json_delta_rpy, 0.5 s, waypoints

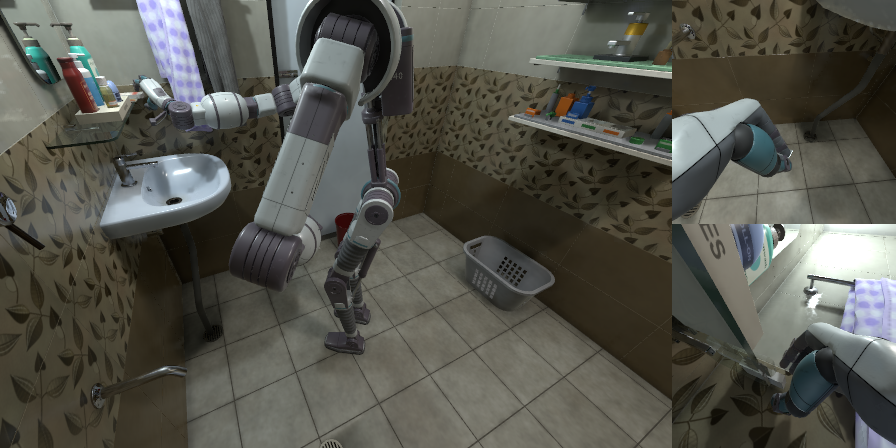R 961 -104 1162, 88 -37 -31, 28 -12 95, 48, tips 21 24 153, 30 92 154, 5 92 155. L 294 167 626, 28 -40 -88, -62 -77 15, 0, tips 19 -45 155, 25 -66 155, 9 -54 84. Base. Camera -145 913 1417, 20 -78 -59, -97 -25 1

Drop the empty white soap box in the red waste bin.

{"right": {"position": {"x": 29.4, "y": -11.7, "z": 0.8}, "rotation": {"roll": 0.0, "pitch": 0.1, "yaw": 0.0}, "grip": 0.26, "thumb": {"thumb_x": 0.1, "thumb_y": 8.2, "thumb_z": 0.0}, "index": {"index_x": 0.0, "index_y": -7.9, "index_z": 0.0}, "middle": {"middle_x": 0.0, "middle_y": -10.0, "middle_z": 0.0}}, "left": {"position": {"x": 0.2, "y": 0.0, "z": -0.1}, "thumb": {"thumb_x": 3.0, "thumb_y": -10.8, "thumb_z": -3.0}, "index": {"index_x": 1.1, "index_y": 9.5, "index_z": -2.6}, "middle": {"middle_x": 0.0, "middle_y": 0.0, "middle_z": 0.1}}}
